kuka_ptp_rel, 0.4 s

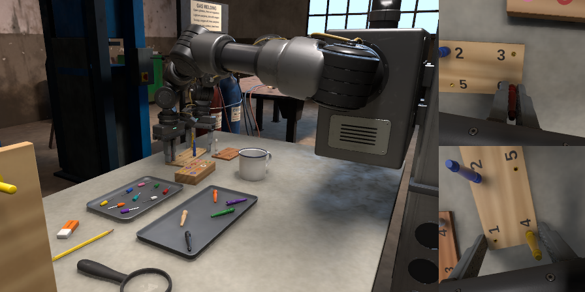R joints 96 4 -123 55 -59 30 47, 652 -101 16, -3 17 -99, 98 18 0, 74. L joints 99 -6 -129 52 -62 31 -27, 645 71 23, 0 0 -100, 0 100 0, 11. Torso joints 653. Base. Camera -73 897 397, 51 -81 -29, -84 -54 0

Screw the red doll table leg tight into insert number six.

R: PTP_REL {A1 0.01, A2 0.00, A3 -0.02, A4 -0.04, A5 0.00, A6 0.05, A7 -0.03}
R: GRIP(70.7)
L: PTP_REL {A1 -0.04, A2 0.08, A3 0.24, A4 0.03, A5 -0.06, A6 -0.20, A7 -47.77}
L: GRIP(9.2)
